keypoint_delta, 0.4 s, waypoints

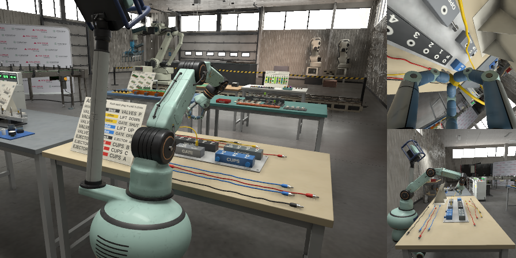R -13 322 1505, -61 78 10, -77 -62 13, 12, tips 0 -13 132, 13 6 133, -13 8 132. Base. Camera 510, 1 25 97, 100 -3 0

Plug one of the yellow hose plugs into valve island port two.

R502579516484487503503501500t500500500i489500494m510498494 B500500500
